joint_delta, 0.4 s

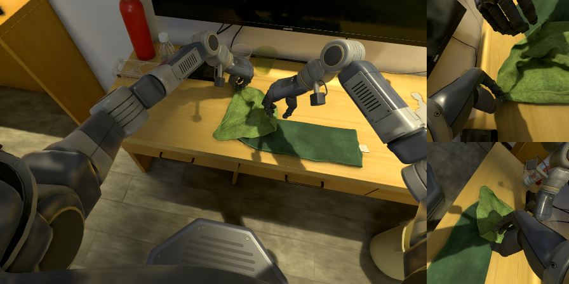R joints 30 64 -70 70 79 -79 -47, 540 -103 570, -3 -16 -99, 17 97 -16, 26, tips 15 27 124, 21 67 126, 4 67 125, -13 68 122, -28 69 109. L joints 8 63 -57 36 79 -55 -65, 675 28 525, 19 -1 -98, -31 95 -7, 0, tips 15 -31 124, 21 -46 124, 7 -46 125, -13 -47 122, -27 -49 109. Torso joints 259. Camera 99 13 1104, 49 10 -87, 20 -98 0

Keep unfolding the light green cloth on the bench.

R502489501497503507481504t500497500i500503500m500503500r500503500l500503500 L500500500499500500499500t503469487i498515492m498507496r500500500l500500500
